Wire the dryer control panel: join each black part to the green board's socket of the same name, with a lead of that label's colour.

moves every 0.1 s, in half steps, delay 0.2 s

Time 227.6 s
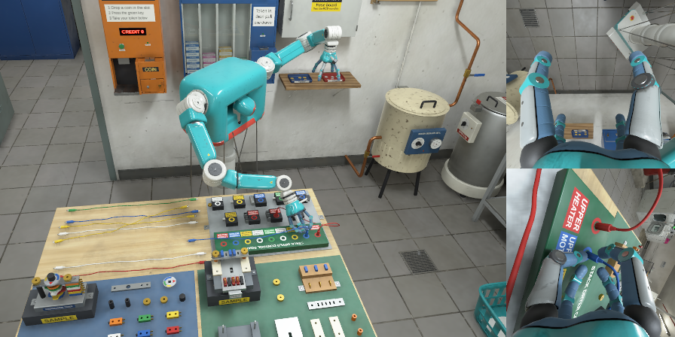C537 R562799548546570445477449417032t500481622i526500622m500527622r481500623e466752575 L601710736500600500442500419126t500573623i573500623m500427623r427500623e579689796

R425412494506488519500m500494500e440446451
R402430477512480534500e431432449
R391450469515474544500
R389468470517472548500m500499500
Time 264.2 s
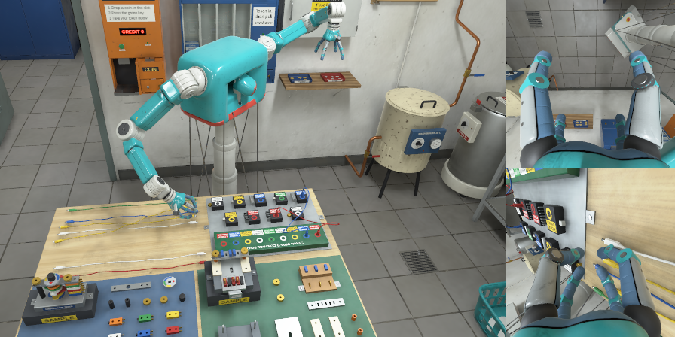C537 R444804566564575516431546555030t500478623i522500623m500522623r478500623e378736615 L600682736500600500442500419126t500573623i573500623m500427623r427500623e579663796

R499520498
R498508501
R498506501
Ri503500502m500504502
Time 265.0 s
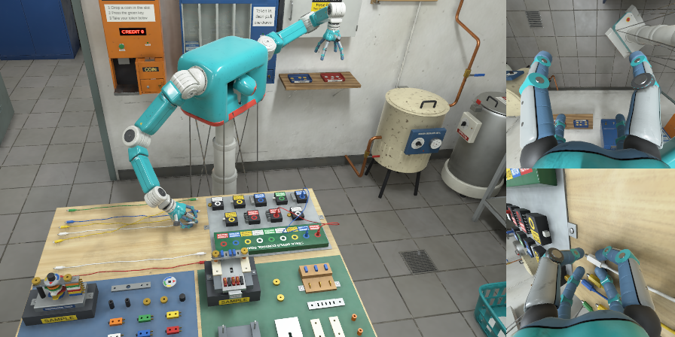C537 R444811564564575516431547556026t500478623i519500622m500518622r478500623e381739614 L600683736500600500442500419126t500573623i573500623m500427623r427500623e579663796

Ri498500501m500498501
Rt500505500i497500501m500498501
Rt500505500i501500501m500502501r505500500
Rt500505500r505500500
Rt500505500r505500500
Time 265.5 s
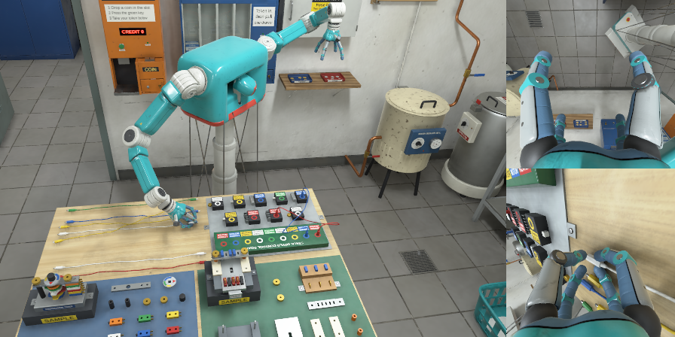C537 R444811564564575516431547556018t500484623i516500623m500516622r483500623e381739614 L600682736500600500442500419126t500573623i573500623m500427623r427500623e579663796

Rt500505500r505500500
Rt500505500r505500500
Rt500505500r505500500
Rt500505500r505500500
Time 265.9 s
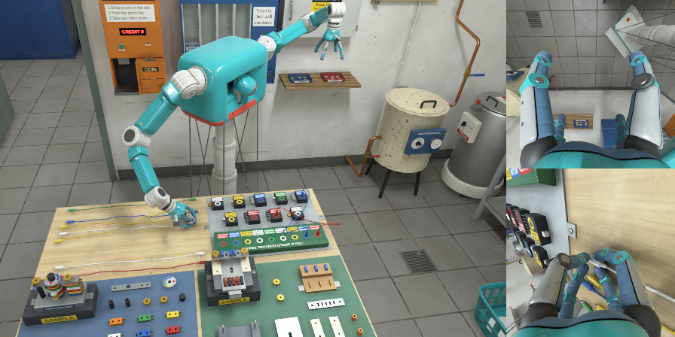C537 R444811564564575516431547556012t500490623i516500623m500516622r489500623e381739614 L600682736500600500442500419126t500573623i573500623m500427623r427500623e579663796

Rt500505500r506500500
Rr506500500
Rt500511493i486500493m500487494r516500490
Rt500523481i469500478m500470479r532500471
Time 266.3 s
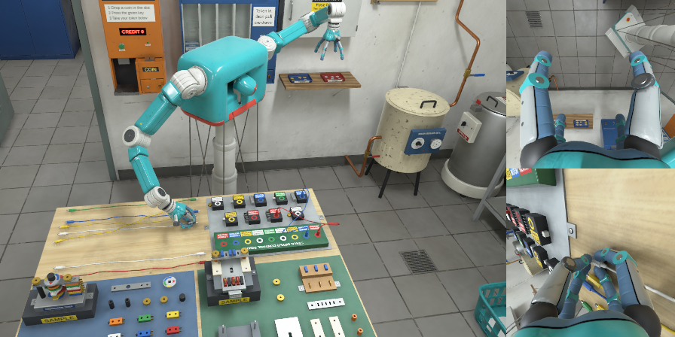C537 R444811564564575516431547556009t500494625i516500623m500516622r492500625e381739614 L600682736500600500442500419126t500573623i573500623m500427623r427500623e579663796

Rt500532468i459500460m500460461r541500450
Rm500461461
Rt500529471m500462462r539500453
Rt500528473
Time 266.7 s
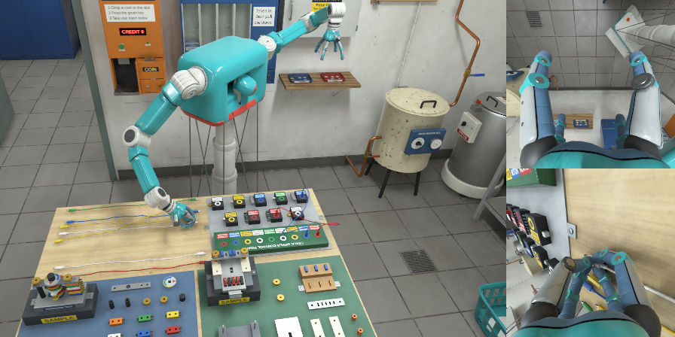C537 R444811564564575516431547556001t500498621i512500621m500513621r494500623e381739614 L600682736500600500442500419126t500573623i573500623m500427623r427500623e579663796

hold
hold
hold
R499476503t500527474
R501446502499498503500
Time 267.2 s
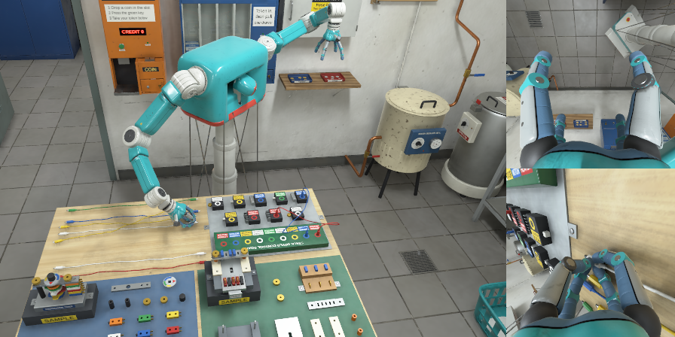C537 R444811564564575516432547556001t500498620i512500621m500513621r494500623e382739614 L600682736500600500442500419126t500573623i573500623m500427623r427500623e579663796

R511410499493494504500t500525476i464500464m500463465r538500457
R521386497485486506500t500521482i469500473m500468474r534500467
R538384495475476512500t500520484i470500476m500470477r532500470
R556392494464468518500
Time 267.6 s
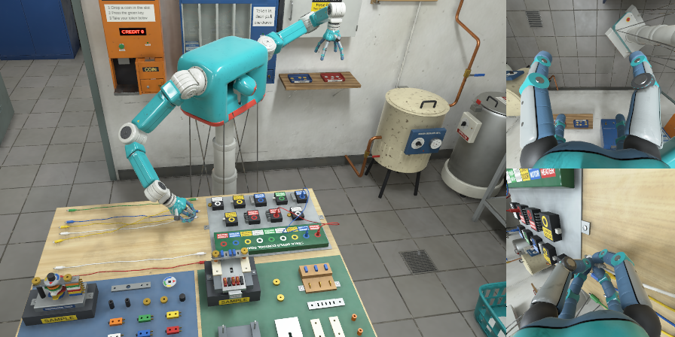C537 R446797564562577515429547552001t500499620i512500621m500513621r494500623e374731612 L600682736500600500442500419126t500573623i573500623m500427623r427500623e579663796

R570410491460464518500
R580430487460462518500
R587450484461464520500
R589464483461464520500
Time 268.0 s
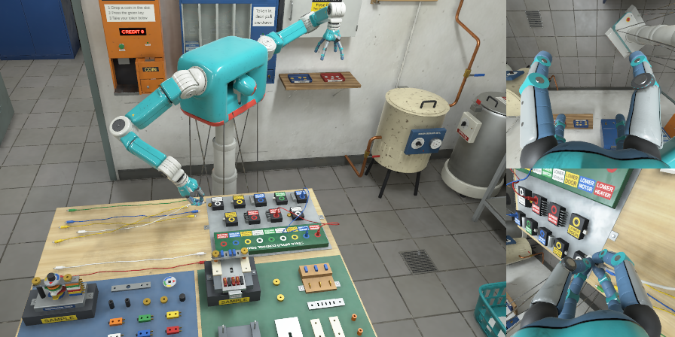C537 R459776562548587506414547519001t500499620i512500621m500513621r494500623e376721598 L600682736500600500442500419126t500573623i573500623m500427623r427500623e579662796

R589476483458462519500
R589484483458464519500
R589490483460464518500
R587494484461464520500
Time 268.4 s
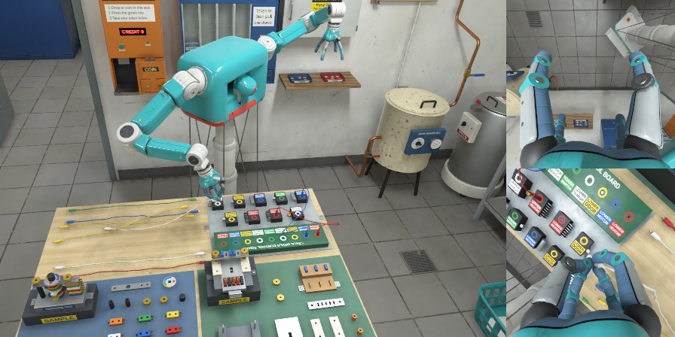C537 R478770557535593489408532480001t500499620i512500621m500513621r494500623e392720581 L600682736500600500442500419126t500573623i573500623m500427623r427500623e579662796

R588498481461464520500
R590500480458464519500
R590504480458462519500
R590506480460462518500
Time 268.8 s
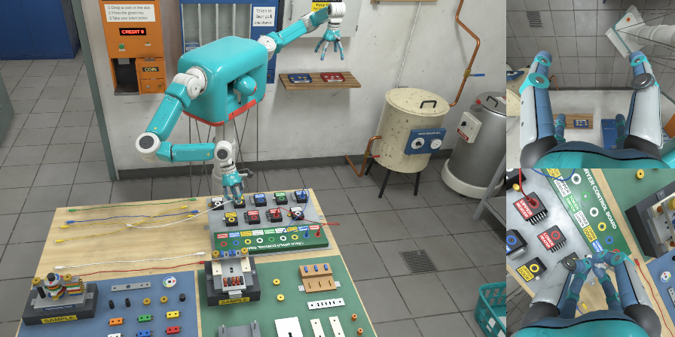C537 R498769552527591469415507448001t500499620i512500621m500513621r494500623e414724572 L600682736500600500442500419126t500573623i573500623m500427623r427500623e579662796

R593514478460464518500
R596524476458464519500t500522481i467500471m500467472r535500464
R596542476458464519500t500521482i469500473m500468474r534500467e593512507
R592560476461466517500t500524479i466500468m500465469r536500461
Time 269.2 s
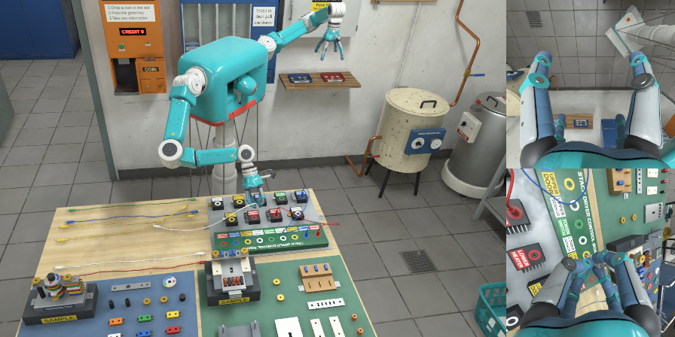C537 R518772547526582449434476429001t500499620i512500621m500513621r494500623e435728570 L600682736500600500442500419126t500573623i573500623m500427623r427500623e579662796

R573582480473474513500t500526475i463500463m500463464r539500455
R550594486483484507500t500527474i462500461m500461462r539500453
R525582495
R507560501e522518522
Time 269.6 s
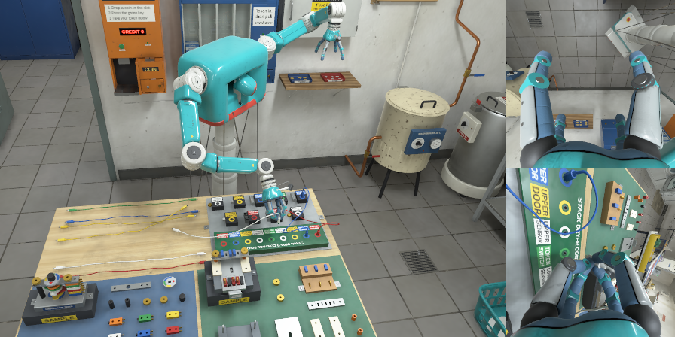C537 R537787541529571435455450426001t500499620i512500621m500513621r494500623e453733576 L601683736500600500442500419126t500573623i573500623m500427623r427500623e579662796

R498532501t500525476i464500464m500463465r538500457
Rt500521482i469500473m500468474r534500467
R496500500t500520484i470500476m500470477r532500470
hold
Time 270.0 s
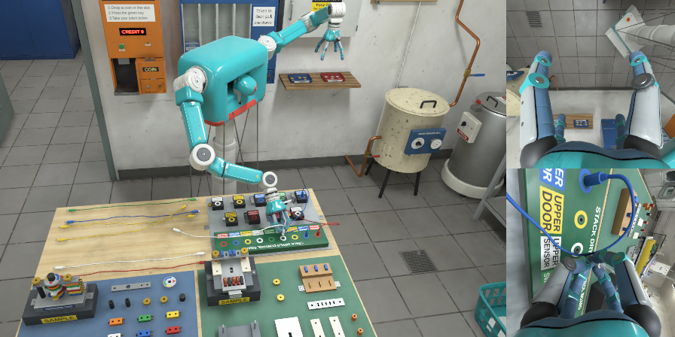C537 R540798541530569435457449426001t500499620i512500621m500513621r494500623e456735579 L600682736500600500442500419126t500573623i573500623m500427623r427500623e579662796

hold
hold
hold
R506504506
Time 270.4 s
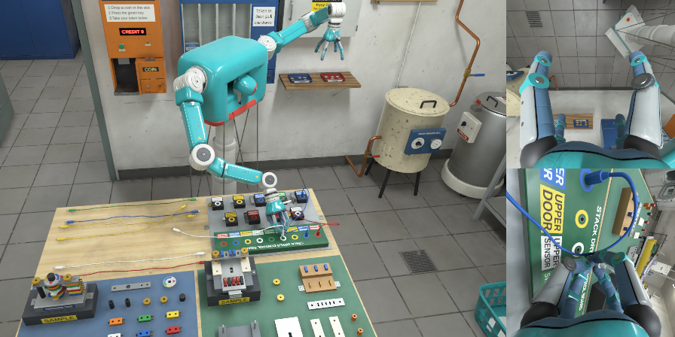C537 R539799541530570435456449426001t500499620i512500621m500513621r494500623e455736579 L600682736500600500442500419126t500573623i573500623m500427623r427500623e579662796

R511510512502500499500
R508512510
R502512503
R498510501
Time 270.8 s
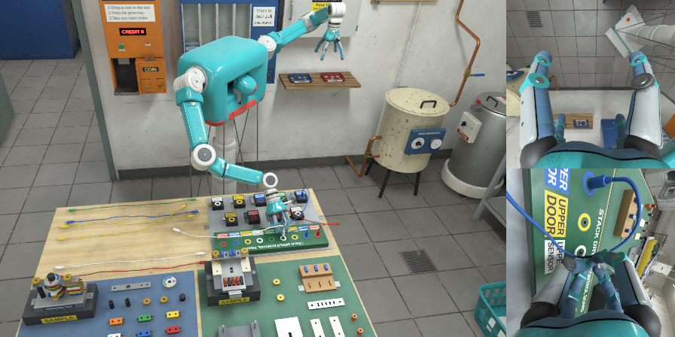C537 R541800542530570435456450425001t500499620i512500621m500513621r494500623e457737581 L601682736500600500442500419126t500573623i573500623m500427623r427500623e579662796

R498508501
R498506501
R498508501t500521483i469500474m500468474r534500467
Rt500523479i466500468m500465469r537500461
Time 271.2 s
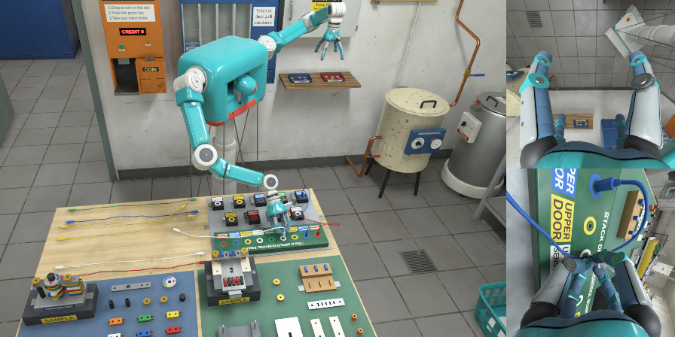C537 R541803542531570435456450425001t500499620i512500621m500513621r494500623e458737582 L600682736500600500442500419126t500573623i573500623m500427623r427500623e579662796

Rt500525476i463500464m500462464r539500456
Rt500526474i462500461m500461461r540500453
hold
hold
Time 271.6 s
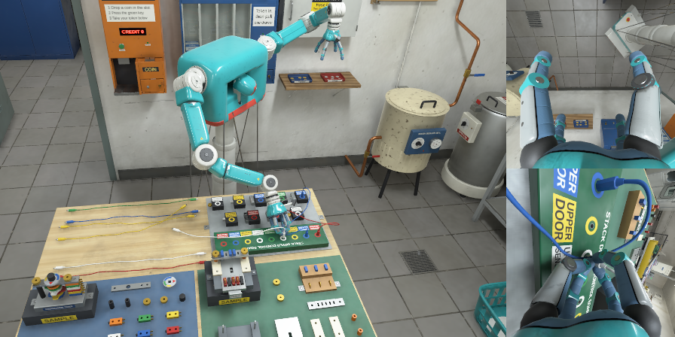C537 R541803542531570435456450425001t500499620i512500621m500514621r494500623e458738582 L600682736500600500442500419126t500573623i573500623m500427623r427500623e579662796

R500508500
R500514500
R498518501t500526475
R500522500
